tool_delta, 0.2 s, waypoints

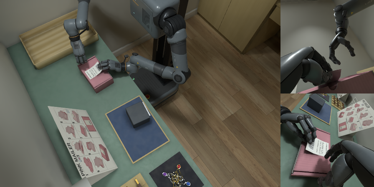R -381 1142 843, -3 99 15, 20 15 -97, 53, tips 17 12 123, 27 82 125, 6 82 124, -16 82 121. L -276 1189 799, -94 35 0, 34 90 26, 0, tips 17 -41 123, 24 -54 125, 6 -54 125, -14 -43 56. Base. Camera 2063, -1 90 45, 100 1 0

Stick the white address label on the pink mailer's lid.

R512538511501497486499t500500500i500500500m500500500r500500500 L499500500500499499500t502491497i500505498m500503498r500500500 B500500500
